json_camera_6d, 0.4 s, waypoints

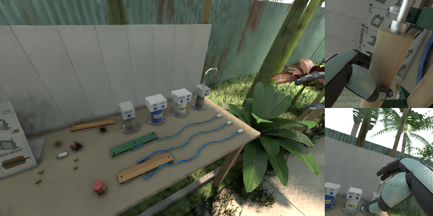R 394 -40 341, -66 25 71, -3 -95 30, 62, tips 13 2 104, 17 77 106, 3 76 105. L -713 263 235, -54 72 44, 44 68 -59, 37, tips 11 -15 104, 18 -62 105, 3 -66 105. Base. Camera 576, 1 -81 -58
{"right": {"position": [0.394, -0.040, 0.341], "rotation": [-0.753, -0.174, -0.635, -0.033, -0.953, 0.300], "gripper": 0.062, "thumb": [0.013, 0.002, 0.104], "index": [0.017, 0.077, 0.106], "middle": [0.003, 0.076, 0.105]}, "left": {"position": [-0.713, 0.263, 0.235], "rotation": [0.721, 0.123, 0.682, 0.440, 0.680, -0.587], "gripper": 0.037, "thumb": [0.011, -0.015, 0.104], "index": [0.018, -0.062, 0.105], "middle": [0.003, -0.066, 0.105]}, "base": [0.000, 0.000, 0.000]}

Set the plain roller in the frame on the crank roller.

{"right": {"position": [0.395, -0.039, 0.341], "rotation": [-0.752, -0.175, -0.635, -0.033, -0.953, 0.301], "gripper": 0.062, "thumb": [0.013, 0.002, 0.104], "index": [0.017, 0.077, 0.105], "middle": [0.003, 0.076, 0.105]}, "left": {"position": [-0.713, 0.276, 0.245], "rotation": [0.721, 0.124, 0.682, 0.439, 0.680, -0.587], "gripper": 0.022, "thumb": [0.014, -0.054, 0.089], "index": [0.017, -0.039, 0.097], "middle": [0.003, -0.050, 0.100]}, "base": [0.000, 0.000, 0.000]}
